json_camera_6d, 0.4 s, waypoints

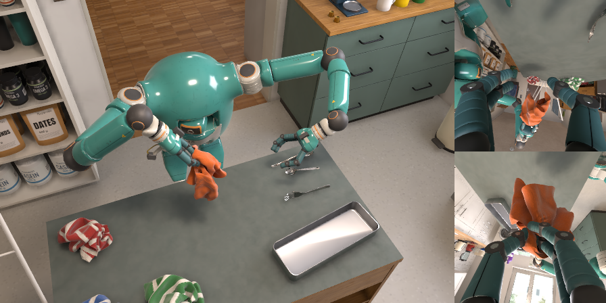R -98 30 1230, 59 52 62, -32 -55 77, 0, tips 0 -6 146, 12 4 147, -12 2 145. L 190 18 1447, -79 52 32, 31 80 -52, 55, tips 0 37 145, 12 -35 146, -12 -35 146. Base. Camera 2101, -1 -66 -76
{"right": {"position": [-0.098, 0.030, 1.230], "rotation": [-0.744, 0.649, 0.159, -0.316, -0.551, 0.772], "gripper": 0.000, "thumb": [0.000, -0.006, 0.146], "index": [0.012, 0.004, 0.147], "middle": [-0.012, 0.002, 0.145]}, "left": {"position": [0.190, 0.018, 1.447], "rotation": [0.528, 0.306, 0.792, 0.314, 0.796, -0.517], "gripper": 0.055, "thumb": [0.000, 0.037, 0.145], "index": [0.012, -0.035, 0.146], "middle": [-0.012, -0.035, 0.146]}, "base": [0.000, 0.000, 0.000]}

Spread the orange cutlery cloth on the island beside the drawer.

{"right": {"position": [-0.092, 0.002, 1.205], "rotation": [-0.718, 0.680, 0.149, -0.314, -0.508, 0.802], "gripper": 0.000, "thumb": [0.000, 0.027, 0.122], "index": [0.012, -0.023, 0.130], "middle": [-0.012, -0.020, 0.132]}, "left": {"position": [0.137, 0.047, 1.416], "rotation": [0.424, 0.435, 0.794, 0.323, 0.747, -0.582], "gripper": 0.055, "thumb": [0.000, 0.037, 0.145], "index": [0.012, -0.035, 0.146], "middle": [-0.012, -0.035, 0.146]}, "base": [0.000, 0.000, 0.000]}
